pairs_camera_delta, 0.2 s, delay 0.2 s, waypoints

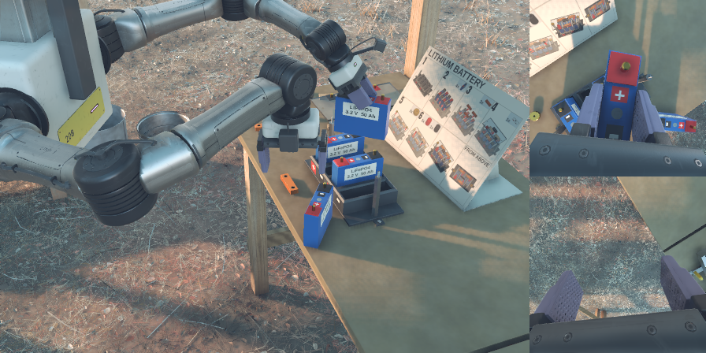R 53 -26 1105, 9 78 62, 99 2 -17, 94. L 246 -190 1466, 59 76 26, -38 55 -74, 36. Base. Camera 1843, -3 -81 -58

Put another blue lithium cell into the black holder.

R: position x=+1 y=+0 z=+0 rotation rx=+0.0 ry=+0.0 rz=+0.0 | L: position x=+12 y=+29 z=-21 rotation rx=-0.9 ry=-21.4 rz=-15.4 grip=-36 | base forward=+0 left=+0 turn_left=+0.0
